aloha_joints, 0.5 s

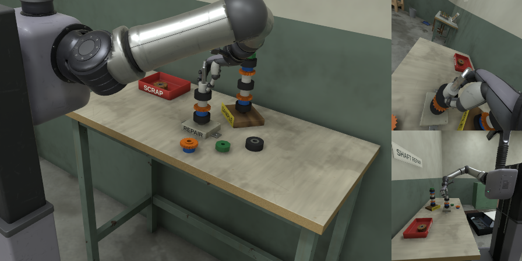R joints 130 52 33 100 -23 -48 -49, 458 -134 941, -30 17 -94, 49 87 0, 24, tips 13 21 104, 20 59 105, 5 57 105, -8 36 47. Torso joints 742. Base. Camera -429 -761 1396, 70 52 -48, 61 -79 4
[2.271, 0.901, 0.582, 1.737, -0.393, -0.836, -0.859, 0.30, 0.013, 0.021, 0.104, 0.020, 0.059, 0.105, 0.005, 0.057, 0.105, -0.008, 0.036, 0.047, 0.742, 0.000, 0.000, 0.000]

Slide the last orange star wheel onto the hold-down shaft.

[2.293, 0.980, 0.564, 1.606, -0.402, -1.009, -0.943, 0.73, 0.013, 0.003, 0.105, 0.020, 0.075, 0.105, 0.005, 0.074, 0.105, -0.008, 0.034, 0.054, 0.742, 0.000, 0.000, 0.000]
